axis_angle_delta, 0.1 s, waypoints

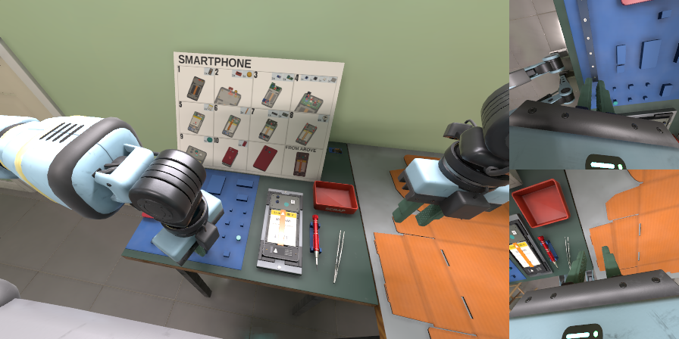R 436 -242 118, 0 0 -100, -1 -100 0, 30. L 355 139 33, 0 0 -100, 92 -39 0, 10. Base. Head 9 49. Camera 222 12 443, 65 10 -75, 15 -99 0

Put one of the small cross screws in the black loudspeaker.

right position: 0.1 0.1 0.1
left position: -0.1 0.0 -0.2
base: 0.0 0.0 0.0
head: 0.8 -0.6
